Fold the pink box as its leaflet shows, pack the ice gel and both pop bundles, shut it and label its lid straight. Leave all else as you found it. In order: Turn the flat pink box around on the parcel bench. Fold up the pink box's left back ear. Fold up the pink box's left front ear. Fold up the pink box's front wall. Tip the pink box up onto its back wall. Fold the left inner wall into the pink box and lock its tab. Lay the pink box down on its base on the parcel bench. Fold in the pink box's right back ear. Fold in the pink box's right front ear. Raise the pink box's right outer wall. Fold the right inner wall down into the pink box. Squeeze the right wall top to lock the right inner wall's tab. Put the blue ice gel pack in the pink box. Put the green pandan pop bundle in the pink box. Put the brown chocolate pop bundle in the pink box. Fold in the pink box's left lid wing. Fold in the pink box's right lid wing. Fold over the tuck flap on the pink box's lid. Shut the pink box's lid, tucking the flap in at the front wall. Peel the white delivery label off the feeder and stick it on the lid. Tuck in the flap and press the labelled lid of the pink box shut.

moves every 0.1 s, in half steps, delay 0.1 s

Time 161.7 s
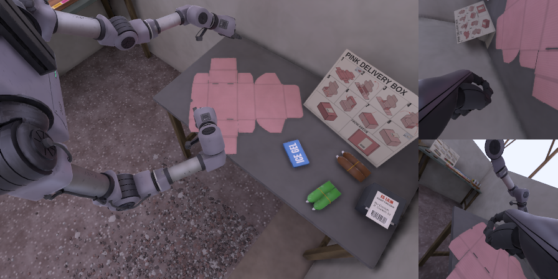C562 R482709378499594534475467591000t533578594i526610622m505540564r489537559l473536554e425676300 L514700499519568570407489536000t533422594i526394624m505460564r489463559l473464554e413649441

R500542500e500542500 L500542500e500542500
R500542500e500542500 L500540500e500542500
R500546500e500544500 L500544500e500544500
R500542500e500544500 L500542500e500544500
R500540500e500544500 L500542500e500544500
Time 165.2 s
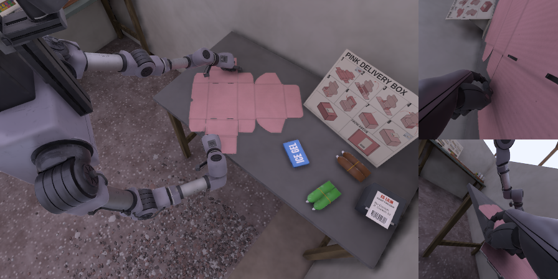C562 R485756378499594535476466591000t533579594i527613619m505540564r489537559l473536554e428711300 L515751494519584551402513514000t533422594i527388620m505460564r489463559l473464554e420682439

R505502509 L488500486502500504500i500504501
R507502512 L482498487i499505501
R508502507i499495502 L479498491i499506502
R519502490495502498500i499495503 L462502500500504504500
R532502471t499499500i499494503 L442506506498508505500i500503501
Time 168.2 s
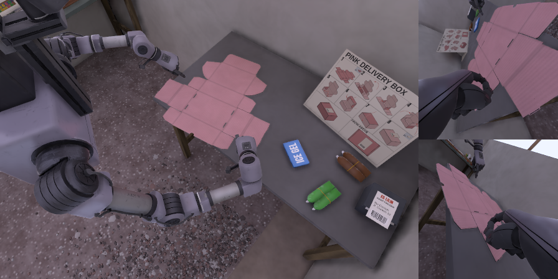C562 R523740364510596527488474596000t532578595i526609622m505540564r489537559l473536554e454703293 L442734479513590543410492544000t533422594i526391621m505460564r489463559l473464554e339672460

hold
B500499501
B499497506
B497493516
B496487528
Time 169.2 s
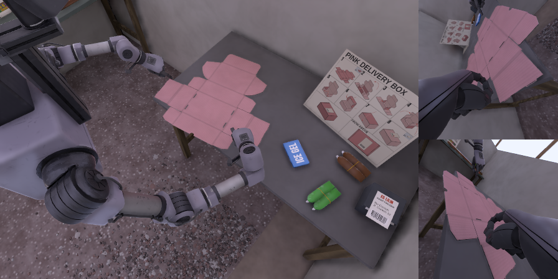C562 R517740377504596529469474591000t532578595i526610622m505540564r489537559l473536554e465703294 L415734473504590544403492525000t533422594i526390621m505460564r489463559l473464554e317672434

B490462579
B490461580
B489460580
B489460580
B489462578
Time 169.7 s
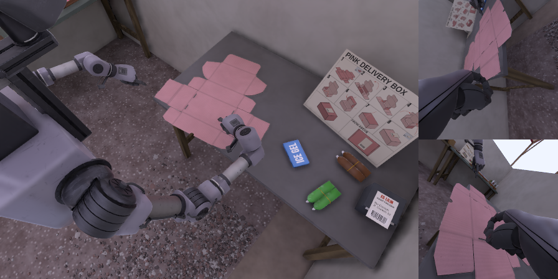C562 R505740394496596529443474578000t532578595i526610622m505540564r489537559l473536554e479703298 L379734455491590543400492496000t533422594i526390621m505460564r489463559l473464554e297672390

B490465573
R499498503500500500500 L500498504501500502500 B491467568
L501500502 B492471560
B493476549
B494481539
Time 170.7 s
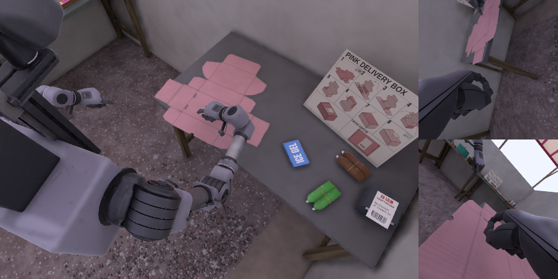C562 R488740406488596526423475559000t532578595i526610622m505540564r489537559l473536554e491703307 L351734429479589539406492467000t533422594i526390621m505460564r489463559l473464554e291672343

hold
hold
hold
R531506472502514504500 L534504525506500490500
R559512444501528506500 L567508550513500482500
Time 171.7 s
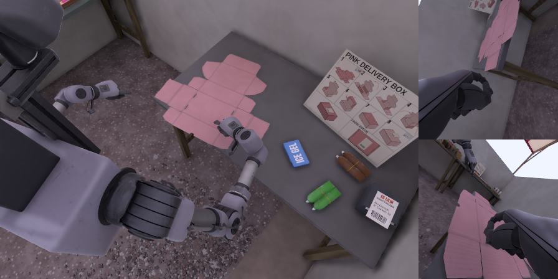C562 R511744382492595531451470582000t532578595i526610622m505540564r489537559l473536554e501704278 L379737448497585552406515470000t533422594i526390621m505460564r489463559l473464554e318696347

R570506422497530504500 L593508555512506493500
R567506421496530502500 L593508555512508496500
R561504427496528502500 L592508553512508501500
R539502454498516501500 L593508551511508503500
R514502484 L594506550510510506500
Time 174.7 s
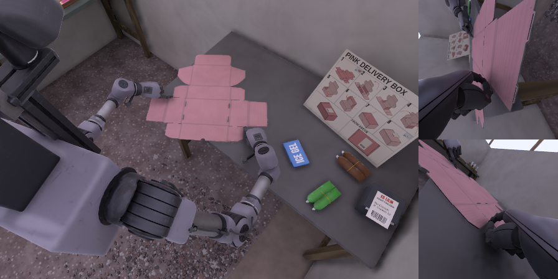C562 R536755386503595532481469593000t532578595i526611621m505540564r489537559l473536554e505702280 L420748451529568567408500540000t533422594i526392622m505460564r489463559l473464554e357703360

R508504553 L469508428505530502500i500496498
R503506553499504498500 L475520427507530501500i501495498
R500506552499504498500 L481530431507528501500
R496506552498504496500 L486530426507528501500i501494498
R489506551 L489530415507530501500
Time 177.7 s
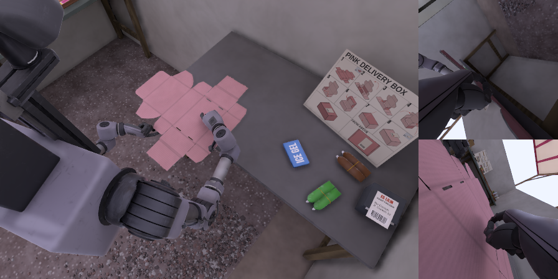C562 R488751405515582556432468566000t532578595i526610621m505540564r489537559l473536554e477711289 L416750411572501570434469568000t533422594i526390621m505460564r489463559l473464554e345711324

R500536500 L501476502497504495500
R504526503 L499456503493506488500
R500518500 L501446511492506486500
Rt501497503 L508448519493504488500
Ri500497501 L517452527494500489500
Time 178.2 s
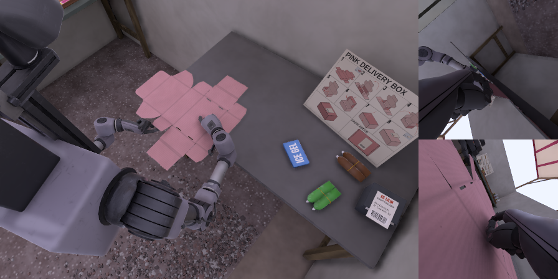C562 R489754405514581557432466565000t532582591i527612620m505540564r489537559l473536554e477711290 L417740413574498567434478572000t533422594i527389621m505460564r489463559l473464554e343711326

Rt502495504i500496502 L524458533494498492500
L529470537494496497500i500502501
Rt502494505 L533480541496494500500
Rt502493507i500495502 L536492542496490505500
L538502541496490509500
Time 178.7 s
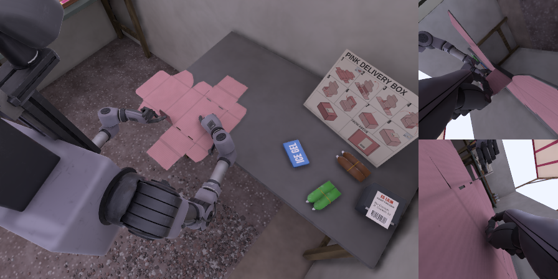C562 R489754406513581557432466565000t532580591i527611621m505540564r489537559l473536554e477711290 L426733424570501571430482569000t533422594i527389621m505460564r489463559l473464554e350711333

Rt502493507 L536516538496490514500i500502501
Rt502493508 L534526534496490518500
Rt502493508i500496501 L528536528497492524500i500502500
Rt502492508 L523538522498494526500
Rt502492509i500496501 L512528510
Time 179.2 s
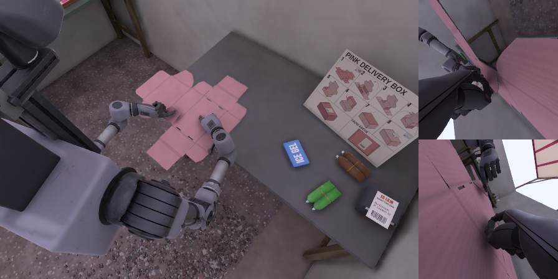C562 R489754406513581556432466565000t533580592i526610621m505540564r489537559l473536554e477711290 L434741432564514575430471565000t533422594i526392622m505460564r489463559l473464554e358710340

Rt501491509
L496508497499500503500
L496508497i500498500
Rt502491509 Li500497500
Rt502490509 L497502495
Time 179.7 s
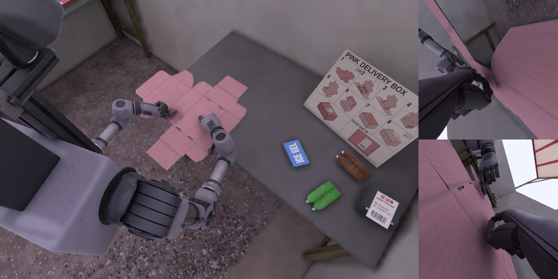C562 R488754406513582556432466565000t532579593i526610621m505540564r489537559l473536554e477711290 L435741432565514575430471566000t533422594i526393622m505460564r489463559l473464554e359710340

L494470492i500496499
Rt502490510 L488434486i500497499
Ri500497502 L484410483i500497499
R500512496 L489414488498500501500i500499499
R500488496t501490510i500498501 L501454511487506505500i500500499
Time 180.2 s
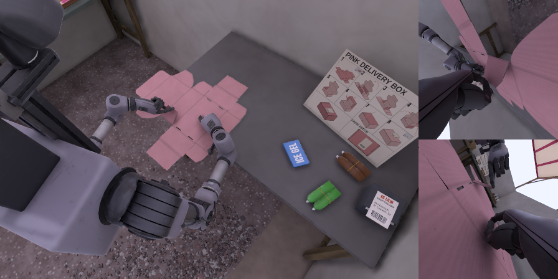C562 R488754406513582556432466565000t533578594i526609622m505540564r489537559l473536554e477711290 L432725430564516575430470565000t533422594i527389621m505460564r489463559l473464554e353710338

R502464490500498496500t501490509 L516502534475512509500i500501500
R499460469510494488500i500501499 L523526542468514508500
R493472445518488479500t499505495i500503499 L523528535464510505500
R485488424521484475500t499508492 L518530522463506506500
R485490420520484474500t499508492 L518530513461502507500
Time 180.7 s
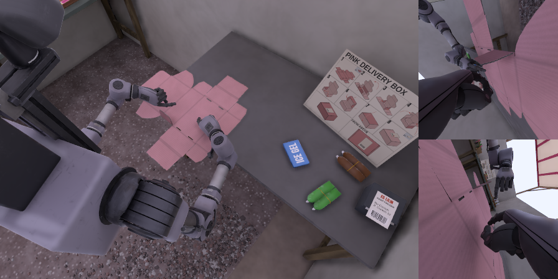C562 R487746396519574564424470557000t533574599i526610622m505540564r489537559l473536554e475712278 L437730437568539562438486577000t533422594i526390621m505460564r489463559l473464554e360704356

R489486424522484473500 L522526511461500507500
R488486427521484471500 L520526508463498506500
R486490426519486472500 L519526501463496506500
R483492425519486472500 L517526498463494506500
R484492432519486472500 L518522495464492505500
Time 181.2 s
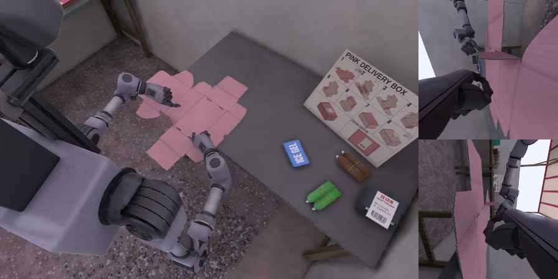C562 R482742375527554580410485540000t533578595i526610622m505540564r489537559l473536554e470710256 L443739438563564544436511576000t533422594i526390621m505460564r489463559l473464554e368699366

R484494436518484470500 L516520496464490505500
R484498440518486470500 L515520494464488505500
R484502445518486470500 L514520492464486505500
R482506449518486470500 L513518491466484504500
R483508455518488470500 L511516492467482506500
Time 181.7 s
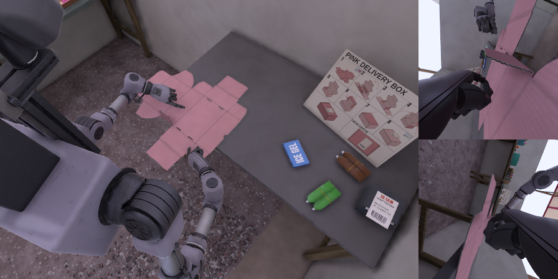C562 R478741362528535590404503528000t533578595i526610622m505540564r489537559l473536554e464704240 L446744435556577530428528563000t533422594i526390621m505460564r489463559l473464554e372695370

R482512462521490471500 L510516490467482506500
R481516469523490470500 L509514491469482505500
R483520477520492469500 L507516487468482503500
R486522482520494469500 L507516487468480503500
R487524489520496469500 L507516487468480503500
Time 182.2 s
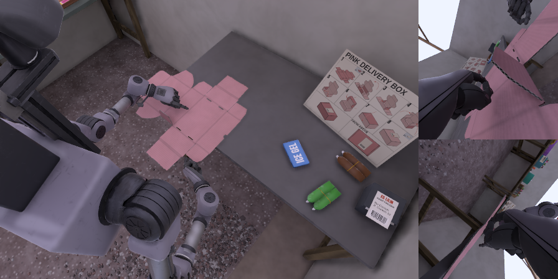C562 R473745354526508596406527523000t533578595i526610622m505540564r489537559l473536554e455702236 L448749431548587512416540537000t533422594i526390621m505460564r489463559l473464554e374695370

R489526492521496466500 L504516486468478503500
R488526495519498467500 L502514487468478503500
R488524499518500470500 L502518487471482502500
R487514514512500480500 L502528492482488500500
R486502533 L501540497
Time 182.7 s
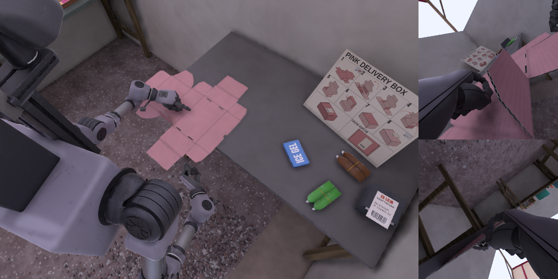C562 R470749354525489596414544527000t533578595i526610622m505540564r489537559l473536554e448703240 L448753428545589499412544514000t533422594i526390621m505460564r489463559l473464554e375695369

R484494542 L500534500
R484492542 L500524500
R482494539 L499520498
R485490535
R492472520506500506500 Li500503501
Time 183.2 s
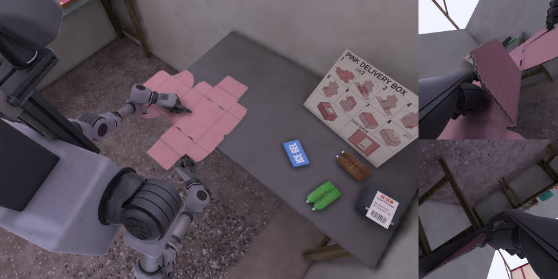C562 R466747366525489596415544527000t533578594i526610622m505540564r489537559l473536554e444705247 L448757429546589499412545514000t533417588i527387620m505460564r489463559l473464554e377693372

R502454504512498514500 Lt499505507i500504501
R510448497513500516500 Lt499506508i500505502
R516448505514502513500i500501499
R520450517515502510500t500500501 Lt499507509
R527452524515504508500 Lt500508509i499506503
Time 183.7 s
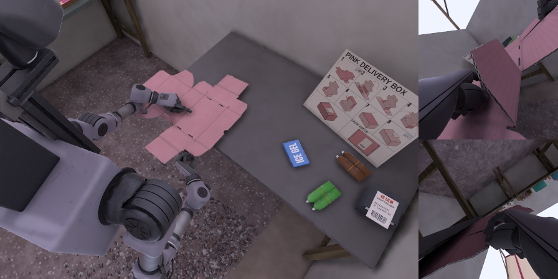C562 R468735367527481594411532532000t533578594i527614620m505540564r489537559l473536554e444705247 L449757429546589499412546513000t532417589i527386620m505460564r489463559l473464554e377693372

R531460529513506502500i500496502 Lt500509510i499508503
R534466534510508502500i500496502 Lt500509510i499508503
R537476539508510498500i499495502 Lt500510511
R536486542504512495500i499493503 Lt500511512i499508503
R537496544502512490500t500499501i499492503 Lt500512512
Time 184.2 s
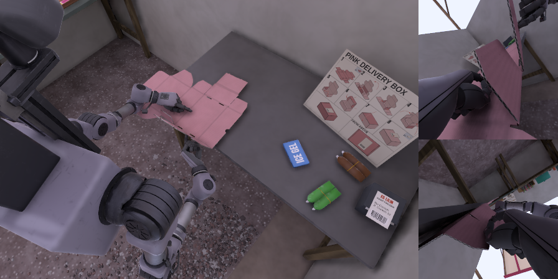C562 R477727376533474591413529540000t533579594i527614620m505540564r489537559l473536554e448708254 L449757429546589499412546513000t532419591i527389621m505460564r489463559l473464554e377693372

R535504545499512489500i499492503 Lt501513512
R534514543495512487500 Lt501513512
R527522538492510486500 Lt501513512
R517518523493508490500 Lt501513512
R505508502497504499500 Lt501514513
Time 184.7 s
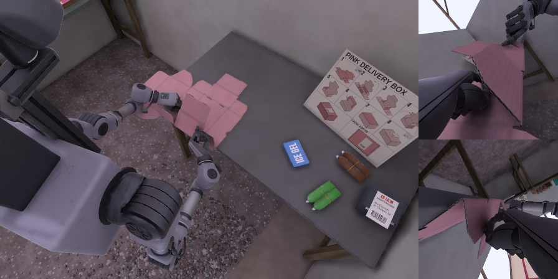C562 R485730386538474589420539546000t533578595i526607623m505540564r489537559l473536554e452711263 L449756429546589499412545513000t533420593i526392622m505460564r489463559l473464554e377693372

R498492474502502512500i500499500 Li500504501
R494480451504504525500i500501500 Lt501514513
R489480433503504532500i500502499 Lt501515513i500503500
R483484425503502535500i500502499
R480496420499500532500i500502499 Li500502500
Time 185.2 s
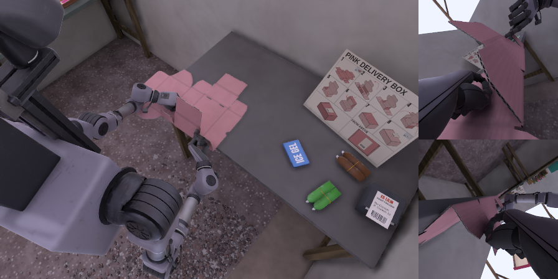C562 R484727374545480587415520548000t533578595i526608622m505540564r489537559l473536554e447707252 L449756429546589498412545513000t533421593i526393622m505460564r489463559l473464554e377692372

R477506419497498529500 Lt500515513i500503501
R476520420493498524500
R474534425488498520500i500501500 Lt500516514
R477548435483500516500 Li500501500
R480558445482502512500
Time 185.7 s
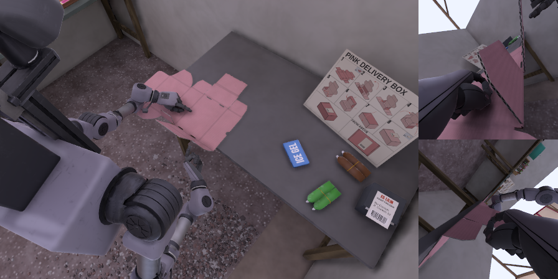C562 R477735354547499589412505546000t533578595i526610621m505540564r489537559l473536554e442700237 L449756429545589498412545513000t533421594i526393622m505460564r489463559l473464554e377692372

R485570458478506509500
R489576472477510508500
R496580484474514507500 Lt501516514
R503572496476516506500 Li500500501
R513542511485512506500
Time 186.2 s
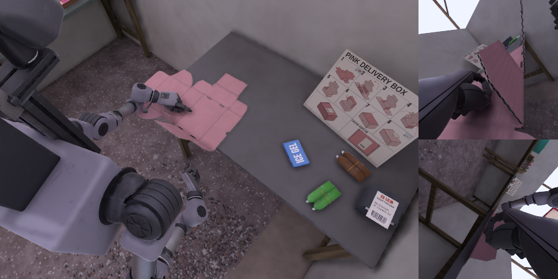C562 R477753349554518582416509553000t533578595i526610621m505540564r489537559l473536554e439699237 L449756429545589499412545513000t533421594i526392622m505460564r489463559l473464554e377693372

R520510521t500500499 Li500499500
R526492527 Lt500516513i500497499
R525486525500498500500
R516468514507492505500
R506452503512488510500 L492522489
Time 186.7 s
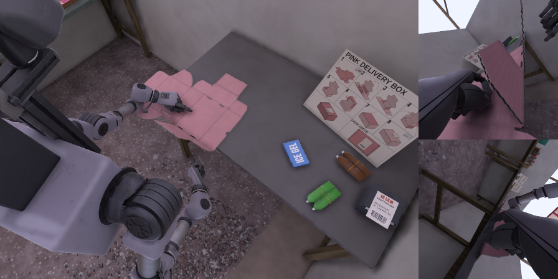C562 R482751355554520582416507553000t533578594i526610621m505540564r489537559l473536554e445702240 L449756429545589499412545513000t533421593i526389621m505460564r489463559l473464554e377693372

R509448504513486511500 Lt500516513
R515450515513488507500 Li500501500
R523456526511490503500 Lt501515513
R528462531508492498500 Lt501514513
R532470535504494495500 Lt501514513
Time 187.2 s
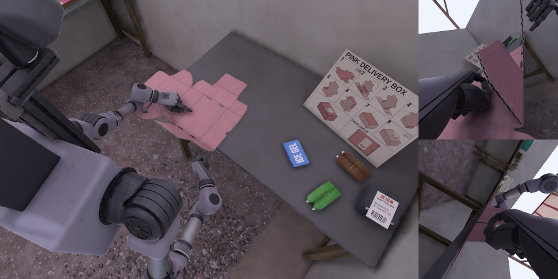C562 R487739361544513589411498545000t533578594i526610621m505540564r489537559l473536554e456704240 L449756429545589499412545513000t532421592i526390621m505460564r489463559l473464554e377693372

R531478538501496493500 Lt501514512
R534488543500498491500
R536498542496500488500 Lt501513512
R535512540492500486500
R530520536489500483500
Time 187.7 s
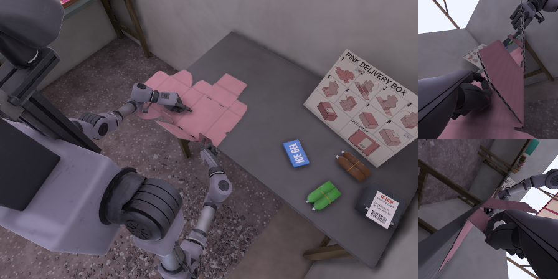C562 R497736372543511589410507543000t533578594i527611621m505540564r489537559l473536554e467708249 L449756429545589499412545513000t532421591i526390621m505460564r489463559l473464554e377693372

R517516523 Lt501513512
Lt500512512
R498504496i500498500
R498502496499500498500
hold
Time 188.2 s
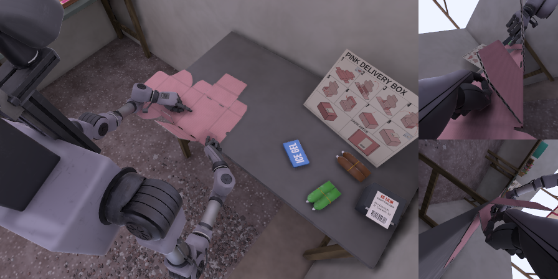C562 R499738375544512589410513542000t533578594i526610621m505540564r489537559l473536554e469709252 L449756429545589499412545513000t532421591i526390621m505460564r489463559l473464554e377693372

Ri500498501 Lt501512512
hold
hold
R497502495 Lt501511512
R496504493
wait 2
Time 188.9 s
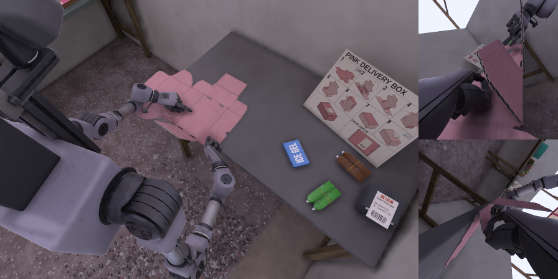C562 R499738375544512589410513542000t533578594i526609622m505540564r489537559l473536554e469709252 L449757429545589499412545513000t532420591i526390621m505460564r489463559l473464554e377693372

Ri500501500
hold
R501510502496500497500
R508528514490496490500i500501500
R512534518487496484500
R508522511 Li500500501
R500508500i500501499
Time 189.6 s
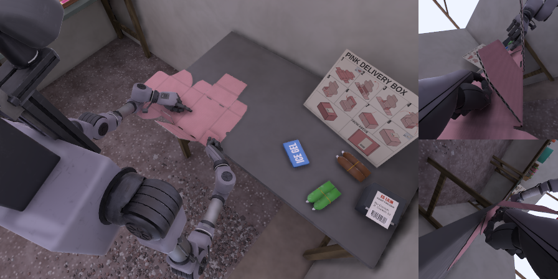C562 R501742378543514589411521539000t533578594i526610622m505540564r489537559l473536554e472709255 L449757429545589499412545513000t532420591i526390621m505460564r489463559l473464554e377693372

hold
Li500499499
R508496494500498500500i500501500
R527474490504494507500i500501500
R533454478507490512500 Lt501512512i500501500
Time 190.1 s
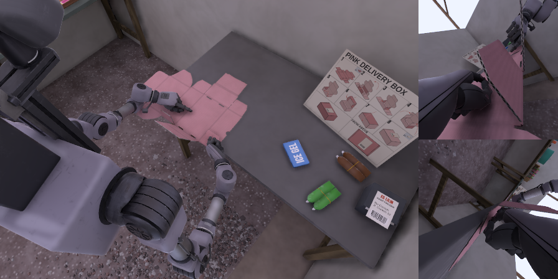C562 R502742378541514590410519538000t533578594i527611621m505540564r489537559l473536554e475709255 L449757429545589499412545513000t532420591i527389621m505460564r489463559l473464554e377693372

R521450459506486515500i500499500
R507458440502480512500
R504470430498478508500
R505482425492476502500
R505492425489474497500 Lt501513512
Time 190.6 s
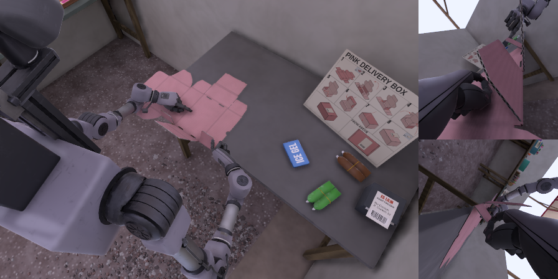C562 R506731363523518596403510522000t533578594i526610621m505540564r489537559l473536554e490700241 L449757429545589499412545513000t532420591i526390621m505460564r489463559l473464554e377693372

R505512441493480499500 L494508489
R506542472502492512500 L494486489
R504564498508502523500 L500476479501506506500
R501570511511506528500 L521480462498516513500t501510508
R507568512511508528500 L545488449494524519500t500499500
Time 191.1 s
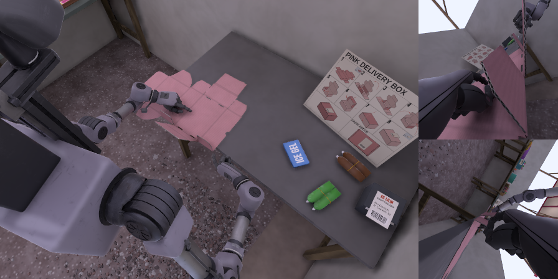C562 R507740356514519597401500514000t533578594i526610621m505540564r489537559l473536554e490702244 L449753426542591497411542516000t533432602i526390621m505460564r489463559l473464554e377696368

R510568510511508528500 L556492443492526520500t499491493
R507572510511508528500 L543500452493522517500t499489491
R502572512511508528500 L520514474497512511500
R495564521511508528500 L504524491497504504500t500496496
R485552531511508528500 L500528500
